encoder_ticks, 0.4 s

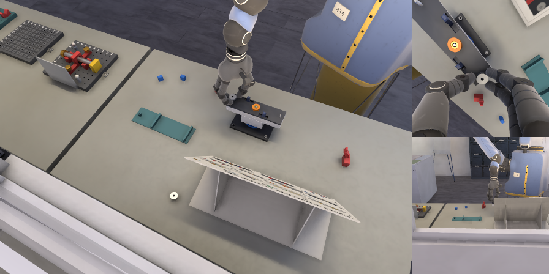R joints 142 19 -137 121 -45 28 -158, 640 -88 970, 1 0 -100, 95 -32 1, 20, tips 0 -22 177, 15 21 178, -15 21 178. Torso joints 553. Base. Camera 1088 376 1746, -29 -44 -85, -77 63 -6
3660,2268,491,3430,1535,2370,250,20,0,-22,177,15,21,178,-15,21,178,553,0,0,2048

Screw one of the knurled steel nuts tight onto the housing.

3636,2290,525,3428,1493,2365,129,13,0,-17,177,15,16,178,-15,17,178,554,0,0,2048
